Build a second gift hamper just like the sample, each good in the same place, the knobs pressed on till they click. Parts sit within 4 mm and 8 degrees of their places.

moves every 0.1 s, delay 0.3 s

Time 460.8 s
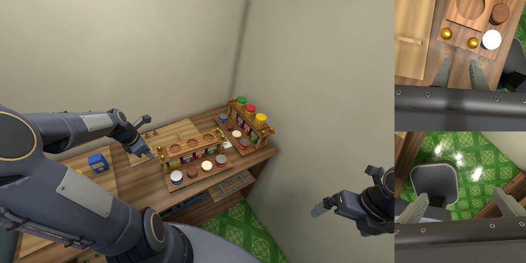C546 R600628286500600500593500462110e583540215 L449640353527595517562497422031e438537281 E523546

L444509494495485504500
L444509493495485504500
L444509493495484504500
L444509493495484504500
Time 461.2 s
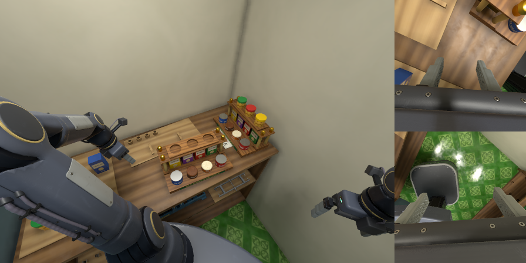C546 R600628286500600500593500462110e583540215 L425644350519597515578494438062e437538285 E523546

L444510493495484504500
L444509493495485504500e482514520
L445509493495485504500
L445509493495485504500
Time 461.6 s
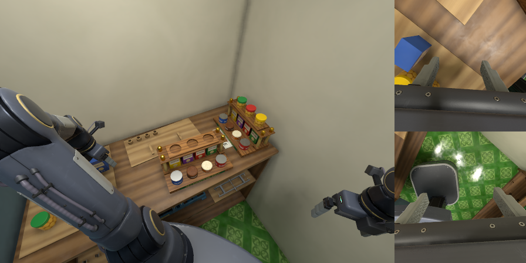C546 R600628286500600500593500462110e583540215 L402648348511599511590495458070e433541293 E523546

L447509493495485503500
L450508493496486503500
L463505495497490503500
L476503497498493502500
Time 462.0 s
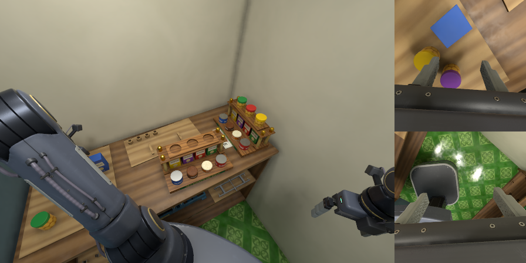C546 R600628286500600500593500462110e583540215 L379652345504600505598497479070e425547302 E523546

L488501498
hold
L500499499500500501500
L501499499
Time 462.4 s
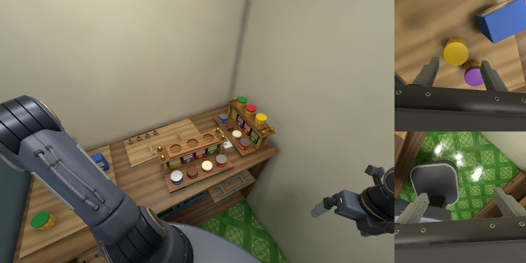C546 R600628286500600500593500462110e583540215 L362655343501600500600499495070e418554308 E523546

hold
hold
hold
L501499499
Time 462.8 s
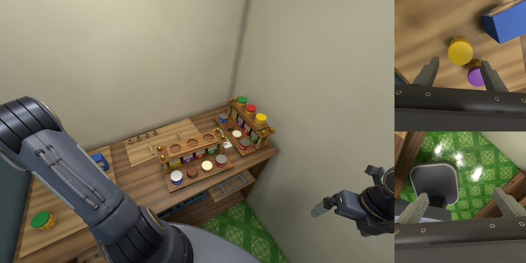C546 R600628286500600500593500462110e583540215 L361655342500600500600500496070e418555309 E523546

L502499499
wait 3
L500506499
L500514499
L500523498
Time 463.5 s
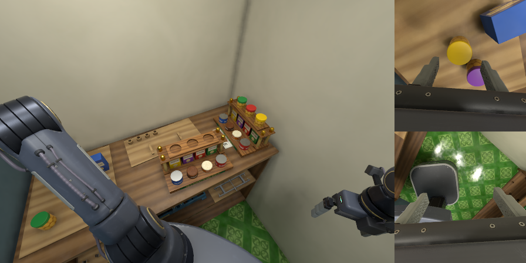C546 R600628286500600500593500462110e583540215 L362655342500600500600500496070e418555308 E523546

L500527499
L500528499
L500525499
L500521498
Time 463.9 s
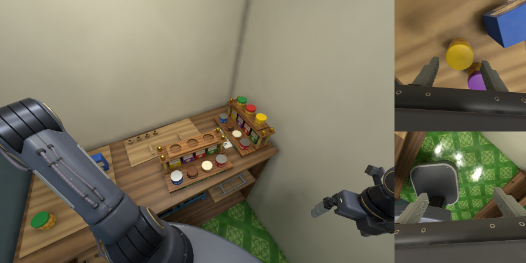C546 R600628286500600500593500462110e583540215 L361662342500600500600500496070e416557310 E523546

L501516499
L501509499
hold
hold
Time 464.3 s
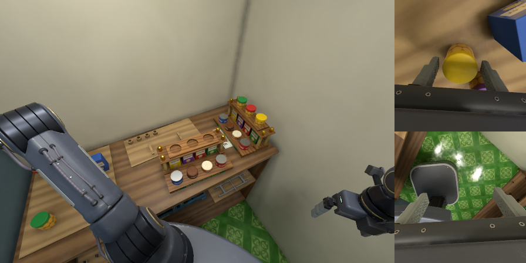C546 R600628286500600500593500462110e583540215 L361673342500600500600500496070e413562313 E523546

L500498499500500500460
L500498499500500500460
L500499499500500500460
hold
hold
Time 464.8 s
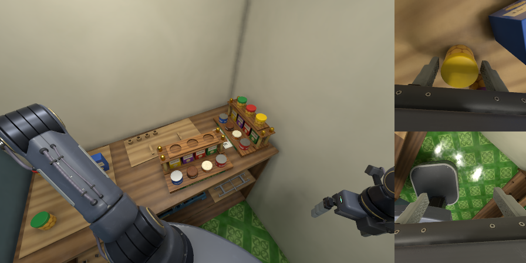C546 R600628286500600500593500462110e583540215 L361674342500600500600500496070e412563314 E523546

L501499499500500500460
L501499499500500500490
L501499499500500500490
L500499500500500500490
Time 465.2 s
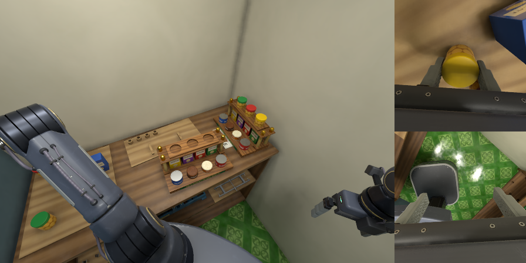C546 R600628286500600500593500462110e583540215 L361674342500600500600500496053e412563314 E523546

hold
hold
L501499499
hold
hold
